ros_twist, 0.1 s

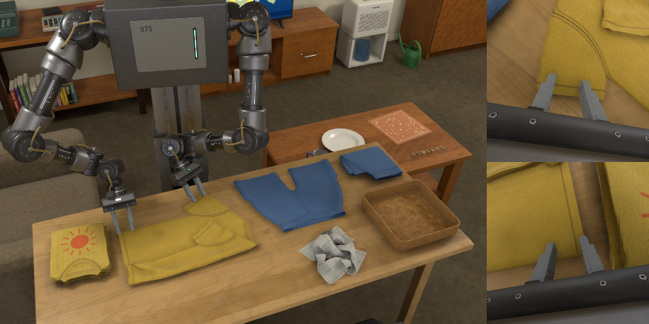R 329 -212 806, 56 11 -82, 19 -98 0, 36. L 203 45 806, 45 37 -82, 64 -77 0, 37. Base. Camera 1495 19 2037, -76 11 -64, 15 99 0

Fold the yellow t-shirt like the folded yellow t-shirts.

right_twist: {linear: {x: 0.000, y: 0.000, z: -0.010}, angular: {x: 0.00, y: 0.00, z: 0.00}}
right_gripper: {position: 0.036}
left_twist: {linear: {x: 0.001, y: 0.000, z: -0.004}, angular: {x: 0.00, y: 0.00, z: 0.00}}
left_gripper: {position: 0.037}
cmd_vel: {linear: {x: 0.000, y: 0.000}, angular: {z: 0.00}}
